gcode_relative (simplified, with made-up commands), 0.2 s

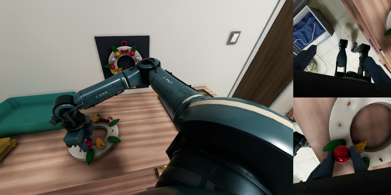R 440 -102 83, 0 0 -100, 71 -70 0, 35. L 362 206 346, 0 0 -100, 0 -100 0, 110. Base. Head -50 35. Camera 85 -68 505, 53 -63 -57, -77 -64 0

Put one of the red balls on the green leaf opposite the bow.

T1 G91 G1 X0.8 Y0.4 Z-12.6 A0.0 B0.0 C0.0 S26.9
